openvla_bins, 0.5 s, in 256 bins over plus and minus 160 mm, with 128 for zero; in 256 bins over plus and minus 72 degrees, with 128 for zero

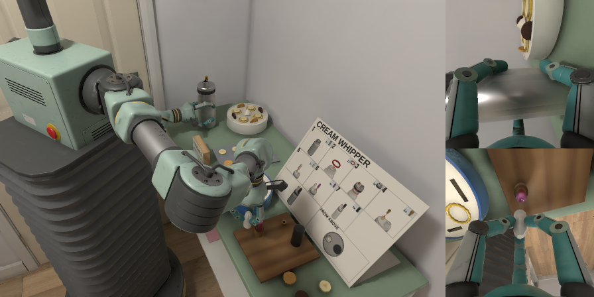R 74 199 899, -1 78 62, -38 57 -72, 17, tips 0 -16 146, 14 8 146, -14 8 146. L -56 -174 1383, 87 -21 44, 16 98 15, 78, tips 0 42 145, 30 -12 144, -55 -36 146. Base. Camera 813, 1 -78 -62

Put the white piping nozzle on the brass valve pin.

143 37 136 126 123 108 3 128 128 128 128 128 128 128 128 128 128 128 128 128 128 128 113 128 128 128 128 128 128 128 128 128 128 128 128
